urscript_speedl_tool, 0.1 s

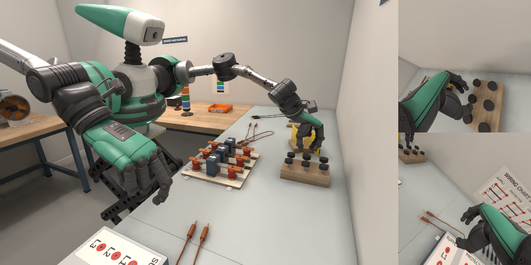R -109 223 309, 1 100 1, 94 0 -33, 40, tips 15 19 124, 24 74 125, 6 74 126, -10 41 66, -22 39 60. L 342 321 641, 0 100 0, -96 0 -27, 32, tips 15 -23 124, 24 -70 125, 6 -71 125, -10 -41 66, -21 -39 60. Base. Camera 1216, -2 36 93, 100 6 0

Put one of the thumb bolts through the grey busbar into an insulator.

speedl(in_tool([0.000, 0.000, 0.000, 0.00, 0.00, 0.00]), a=5) # right
rq_move(149) # right
set_thumb([0.000, 0.000, 0.000]) # right
set_index([0.000, 0.000, 0.000]) # right
set_middle([0.000, 0.000, 0.000]) # right
set_ring([0.000, 0.000, 0.000]) # right
set_little([0.000, 0.000, 0.000]) # right
speedl(in_tool([0.005, -0.004, 0.076, 0.01, 0.03, 0.00]), a=5) # left
rq_move(170) # left
set_thumb([0.000, 0.000, 0.000]) # left
set_index([0.000, 0.000, 0.000]) # left
set_middle([0.000, 0.000, 0.000]) # left
set_ring([0.000, 0.000, 0.000]) # left
set_little([0.000, 0.000, 0.000]) # left
set_base([0.000, 0.000, 0.00])
